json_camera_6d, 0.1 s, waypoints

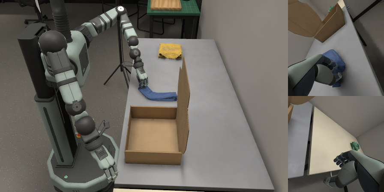R -130 277 904, 0 78 63, 66 47 -58, 50, tips 13 8 104, 17 70 105, 3 71 105, -11 71 102. L -17 -63 1526, -1 78 62, -52 -54 66, 2, tips 13 -33 103, 17 -49 104, 4 -48 104, -11 -45 102. Base. Camera 1702, 0 -78 -63
{"right": {"position": [-0.130, 0.277, 0.904], "rotation": [0.751, -0.417, 0.512, 0.661, 0.472, -0.584], "gripper": 0.050, "thumb": [0.013, 0.008, 0.104], "index": [0.017, 0.070, 0.105], "middle": [0.003, 0.071, 0.105], "ring": [-0.011, 0.071, 0.102]}, "left": {"position": [-0.017, -0.063, 1.526], "rotation": [-0.855, 0.318, -0.410, -0.519, -0.538, 0.665], "gripper": 0.002, "thumb": [0.013, -0.033, 0.103], "index": [0.017, -0.049, 0.104], "middle": [0.004, -0.048, 0.104], "ring": [-0.011, -0.045, 0.102]}, "base": [0.000, 0.000, 0.000]}

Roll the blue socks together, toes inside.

{"right": {"position": [-0.130, 0.277, 0.904], "rotation": [0.743, -0.423, 0.519, 0.670, 0.467, -0.577], "gripper": 0.049, "thumb": [0.013, 0.009, 0.104], "index": [0.018, 0.069, 0.106], "middle": [0.003, 0.070, 0.105], "ring": [-0.011, 0.072, 0.102]}, "left": {"position": [-0.013, -0.068, 1.517], "rotation": [-0.854, 0.322, -0.407, -0.509, -0.674, 0.535], "gripper": 0.000, "thumb": [0.014, -0.045, 0.098], "index": [0.017, -0.042, 0.102], "middle": [0.004, -0.045, 0.103], "ring": [-0.011, -0.045, 0.102]}, "base": [0.000, 0.000, 0.000]}
